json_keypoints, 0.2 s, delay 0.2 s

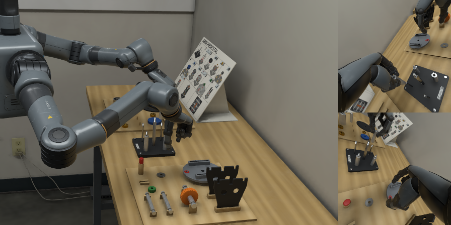R 498 -354 994, -1 0 -100, 89 47 -1, 32, tips 17 13 123, 26 79 125, 6 44 75, -13 40 67. L 565 -106 1019, 0 1 -100, -74 67 1, 5, tips 18 -34 123, 24 -57 125, 6 -55 125, -14 -43 56. Base. Camera -205 -1661 1723, 42 82 -39, 90 -43 6
{"right": {"points": [499.2, -354.8, 1113.7, 475.3, -366.4, 993.9, 521.1, -342.4, 993.6], "thumb": [16.8, 13.3, 123.5], "index": [26.4, 78.9, 125.0], "middle": [5.6, 43.9, 75.1], "ring": [-13.1, 40.1, 66.7]}, "left": {"points": [564.8, -107.2, 1139.3, 555.3, -97.8, 1019.4, 574.1, -114.9, 1019.2], "thumb": [17.9, -33.9, 123.3], "index": [24.4, -56.9, 124.6], "middle": [5.6, -54.6, 124.5], "ring": [-13.5, -42.5, 56.1]}, "base": [0.0, 0.0, 0.000]}

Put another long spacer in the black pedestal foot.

{"right": {"points": [499.2, -354.5, 1113.8, 475.4, -366.0, 993.9, 521.1, -342.0, 993.6], "thumb": [17.2, 12.8, 123.7], "index": [26.7, 79.1, 125.0], "middle": [5.6, 43.9, 75.4]}, "left": {"points": [564.1, -109.9, 1132.9, 556.8, -102.7, 1012.9, 571.6, -116.2, 1012.9], "thumb": [19.2, -47.2, 119.0], "index": [23.4, -49.9, 122.2], "middle": [5.6, -47.0, 120.4], "ring": [-13.3, -41.8, 56.7]}}
